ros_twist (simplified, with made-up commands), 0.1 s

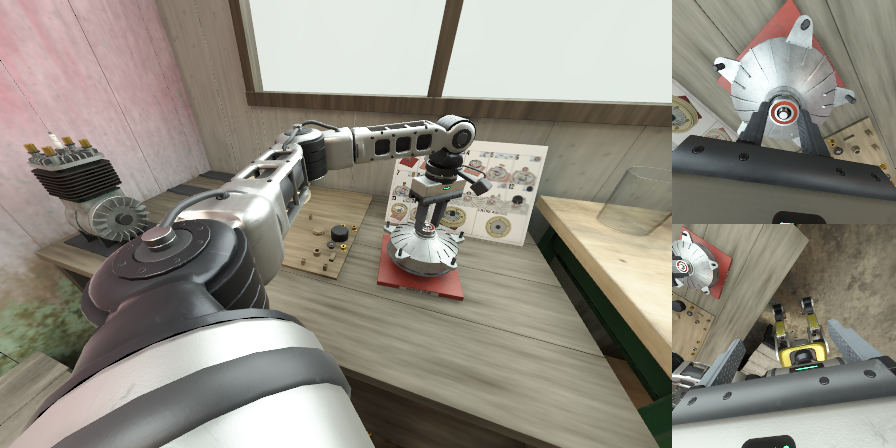R 340 25 488, 0 0 -100, 0 -100 0, 110. L 506 354 139, 0 0 -100, -99 15 0, 39. Base. Head 60 35. Camera 85 76 450, 42 71 -57, 86 -51 0

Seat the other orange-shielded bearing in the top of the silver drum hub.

right_twist: {linear: {x: 0.000, y: 0.000, z: 0.000}, angular: {x: 0.00, y: 0.00, z: 0.00}}
right_gripper: {position: 0.110}
left_twist: {linear: {x: 0.001, y: -0.001, z: -0.048}, angular: {x: 0.00, y: 0.00, z: 0.00}}
left_gripper: {position: 0.016}
cmd_vel: {linear: {x: 0.000, y: 0.000}, angular: {z: 0.00}}
head: {pan: 0.00, tilt: 0.00}
